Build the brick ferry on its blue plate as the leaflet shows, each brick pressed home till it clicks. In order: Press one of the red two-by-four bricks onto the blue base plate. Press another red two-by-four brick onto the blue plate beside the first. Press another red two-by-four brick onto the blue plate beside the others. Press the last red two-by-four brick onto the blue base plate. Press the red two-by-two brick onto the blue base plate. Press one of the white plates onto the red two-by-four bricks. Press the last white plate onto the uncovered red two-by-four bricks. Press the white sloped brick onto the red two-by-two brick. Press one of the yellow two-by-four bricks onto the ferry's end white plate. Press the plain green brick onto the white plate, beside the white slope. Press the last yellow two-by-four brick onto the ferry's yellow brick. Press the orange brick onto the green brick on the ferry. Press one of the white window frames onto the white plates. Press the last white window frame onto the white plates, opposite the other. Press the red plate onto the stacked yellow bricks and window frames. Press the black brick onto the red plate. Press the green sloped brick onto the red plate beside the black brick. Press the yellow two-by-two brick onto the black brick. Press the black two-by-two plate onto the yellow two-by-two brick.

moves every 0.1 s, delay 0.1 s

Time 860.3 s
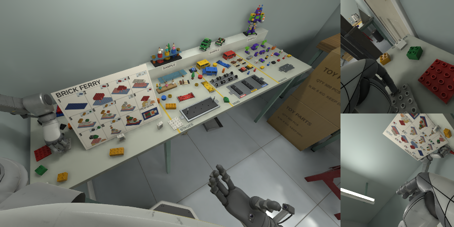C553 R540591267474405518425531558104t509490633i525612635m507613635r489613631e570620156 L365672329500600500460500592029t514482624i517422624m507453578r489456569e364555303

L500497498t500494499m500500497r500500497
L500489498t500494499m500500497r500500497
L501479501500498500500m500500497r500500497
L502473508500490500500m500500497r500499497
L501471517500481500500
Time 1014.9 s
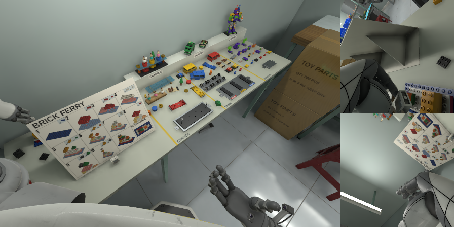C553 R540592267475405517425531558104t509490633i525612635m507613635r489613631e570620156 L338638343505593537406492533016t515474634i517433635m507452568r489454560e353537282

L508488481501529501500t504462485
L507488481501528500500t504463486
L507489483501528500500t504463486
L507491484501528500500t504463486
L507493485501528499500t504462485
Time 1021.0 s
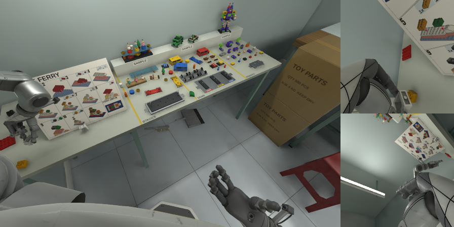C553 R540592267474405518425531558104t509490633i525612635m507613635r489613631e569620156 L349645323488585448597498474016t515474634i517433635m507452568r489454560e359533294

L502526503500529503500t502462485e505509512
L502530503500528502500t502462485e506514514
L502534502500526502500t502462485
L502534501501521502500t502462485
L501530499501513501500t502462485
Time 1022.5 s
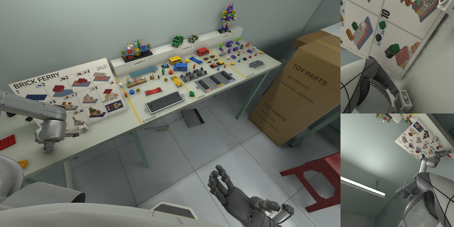C553 R540592267474405518425531558104t509490633i525612635m507613635r489613631e569620156 L348670326455581463564501423016t515474634i517433635m507452568r489454560e365547306

Lt502462485
Lt502462485
L501499499t502462485
L501499499500500501500t502462485
Lt502462485
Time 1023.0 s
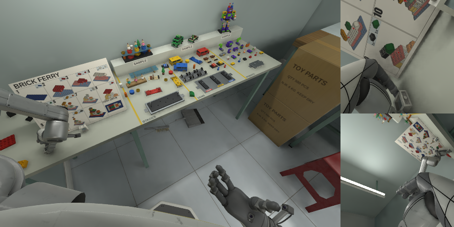C553 R540592267474405518425531558104t509490633i525612635m507613635r489613631e569620156 L348672326454580462564500424016t515474634i517433635m507452568r489454560e366549307

Lt502464487i507534484
Lt500482495i503518494
Lt500501500i500501500
Li500499500
hold
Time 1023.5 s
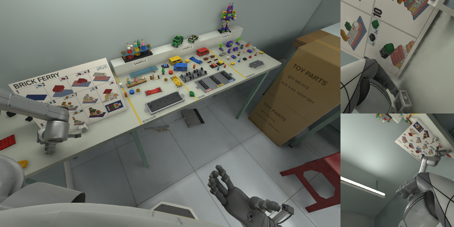C553 R540592267474405518425531558104t509490633i525612635m507613635r489613631e569620156 L348672326454580462564501423018t514476634i516432636m507452568r489454560e366549307

Lt500499500i500499500
Lt500500499i500499500
Lt500504499i500495499m500500501r500500501
Lt499506499i500489499m500500502r500502505
Lt499507500i500487499m500501508r500503507
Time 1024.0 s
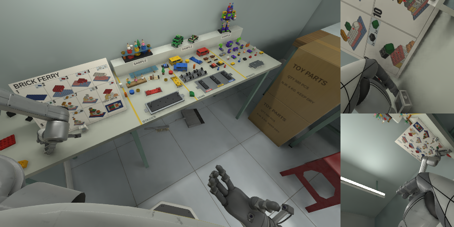C553 R540592267474405518425531558104t509490633i525612635m507613635r489613631e569620156 L348672326454580462564501424022t514478633i516428635m507452569r489454561e366549307

Lt499507501i500488501m500500506r500503507
Li500492501m500500507r500501506
Lt500502501m500500505
hold
Lt500499500m500501503r500500501
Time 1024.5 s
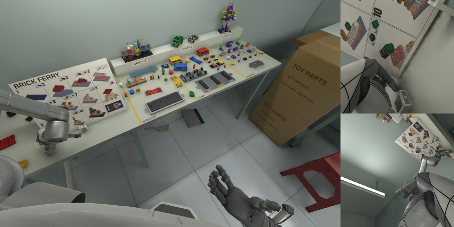C553 R540592267474405518425531558104t509490633i525612635m507613635r489613631e569620156 L348672326454580462564501424037t513486634i516413636m507453579r489457571e366549307

hold
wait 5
L501493499
L501483499
L501475500502501498500
L501470500504502495500
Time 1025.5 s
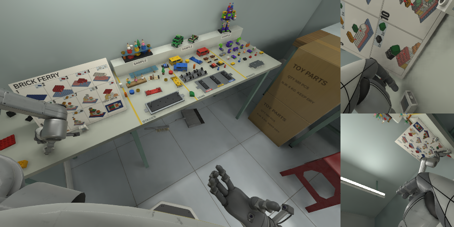C553 R540592267474405518425531558104t509490633i525612635m507613635r489613631e569620155 L348666326454581463564501423036t513485634i516413636m507453580r489457571e364544303

L501470503506503492500
L501474506508504489500
L501478509509504488500
L502481510509504488500
L502484510508504489500
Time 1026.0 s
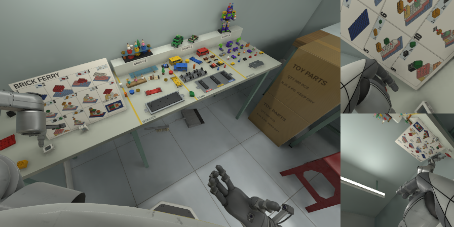C553 R540592267474405517425531558104t509490633i525612635m507613635r489613631e570620156 L349654331467591476559500419036t513485634i516413636m507453580r489457571e357532290

L502487509507504491500
L501492506505502494500
hold
hold
hold
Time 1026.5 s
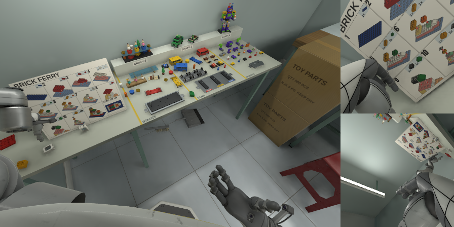C553 R540592267474405518425531558104t509490633i525612635m507613635r489613631e570620156 L350650334477596485556501417036t513485634i516413636m507453580r489457571e354527280

hold
B501499502
B504492511
B511481526
L503497499500500500500 B519469543
B525460556
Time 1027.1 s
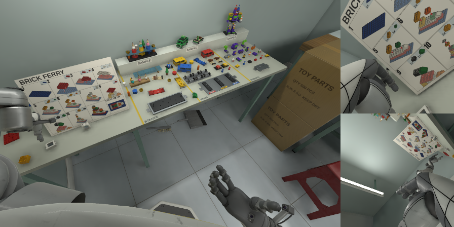C553 R541592267474405517425531559104t509490633i525612635m507613635r489613631e572620156 L351650335478596486556500417036t513485634i516413636m507453580r489457571e356527280

B528455563
B529455564
B527458561
B523464552
B517473538
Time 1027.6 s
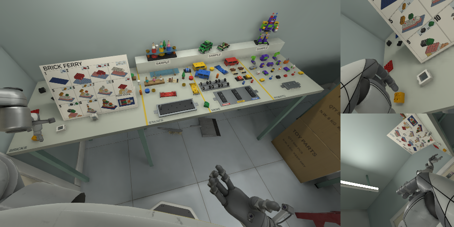C553 R540592267475405517425531558104t509490633i525612635m507613635r489613631e568620156 L349650334477596485556500417036t513485634i516413636m507453580r489457571e353527280

B509485521
hold
hold
hold
hold
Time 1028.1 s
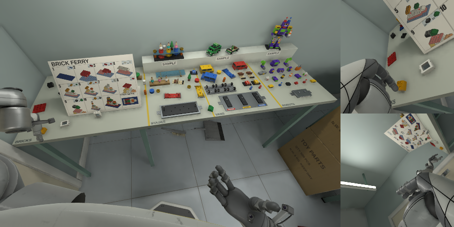C553 R540592267474405517425531558104t509490633i525612635m507613635r489613631e570620156 L350650334478596486556500417036t513485634i516413636m507453580r489457571e354527280

hold
hold
hold
hold
hold
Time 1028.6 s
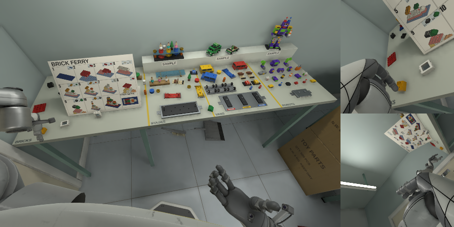C553 R540592267474405518425531558104t509490633i525612635m507613635r489613631e569620156 L350650334477596485556500417036t513485634i516413636m507453580r489457571e354527280

hold
L502495504503502496500
L502491509506503491500
L501490512508504488500
L501491514508505486500
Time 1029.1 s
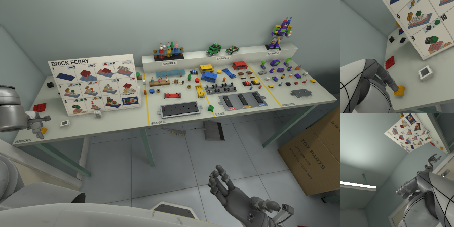C553 R540592267475405518425531558104t509490633i525612635m507613635r489613631e569620156 L351648337486599491553500415036t513485634i516413636m507453580r489457571e353526277

L501492516508505485500
L501494517509505485500
L500497518509505485500
L500499518508506484500
L500502518508506484500
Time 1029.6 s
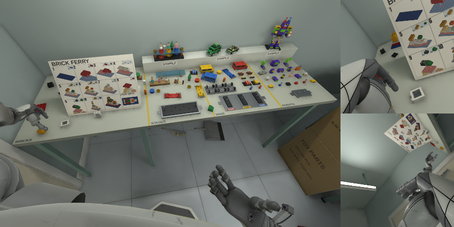C553 R540592267474405518425531558104t509490633i525612635m507613635r489613631e570620156 L352646349516598507544500410036t513485634i516413636m507453580r489457571e353525274

L500504519508505484500
L499509518507505484500
L499512519507505485500
L499518517506505486500
L499522513505504487500
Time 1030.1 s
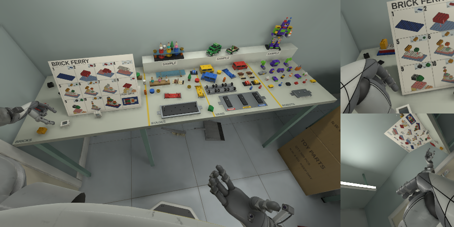C553 R540592267474405518425531558104t509490633i525612635m507613635r489613631e570620156 L353651358542589516535500406036t513485634i516413636m507453580r489457571e354533283

L500524508504503490500
L500522503503502494500
L501513501502501497500
L501503499
hold
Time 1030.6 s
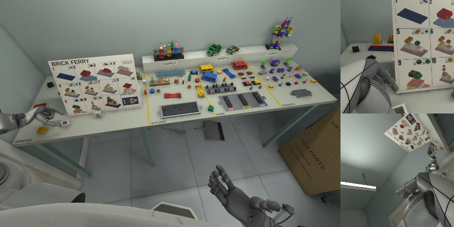C553 R540592267474405518425531558104t509490633i525612635m507613635r489613631e570620156 L353661362555581517530500405036t513485634i516413636m507453580r489457571e357550292

hold
L499510499500498500500i500502500
L498522499500497500500t501497500i500505500
L498524499
L500519499i500505500
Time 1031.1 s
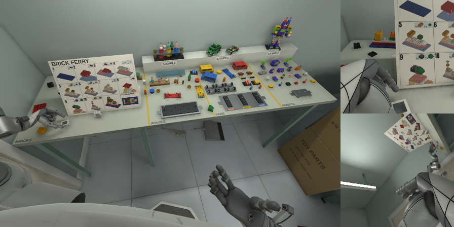C553 R540592267474405518425531558104t509490633i525612635m507613635r489613631e570620156 L352669362555581519533500405032t513484634i516417636m507453580r489457571e358557294

L501510499t501497500i500506500
Li500506500
Lt501497500i500506500
Lt501496500i500506500
Lt501496500i500506499
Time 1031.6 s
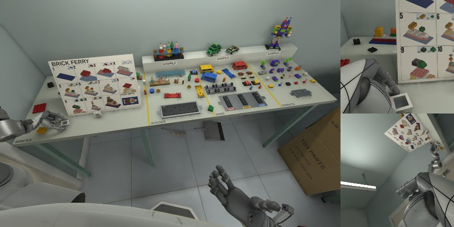C553 R540592267474405518425531558104t509490633i525612635m507613635r489613631e569620156 L352671362555581519533500406026t513482634i517425636m507453580r489457571e358560295

Lt501495500i500507499
Lt501495500i500506500
Lt501494500
Lt501494500i500504500
Lt501494500i500506500
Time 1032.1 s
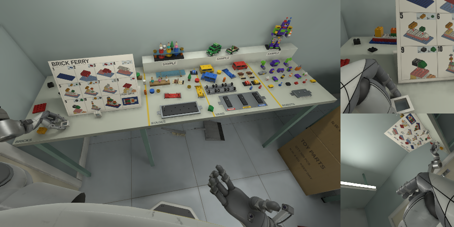C553 R540592267474405517425531558104t509490633i525612635m507613635r489613631e569620156 L352671362555582519533500406020t514478634i517432636m507453580r489457571e359559295

Lt501492499i501508498m500500499
Lt502478494i504521492m500500497r500499498
Lt504464488i507532484m500500496r500500497
Lt504460485i506534482r500500497
L501498499t505459485i507535482m500500497r500500497
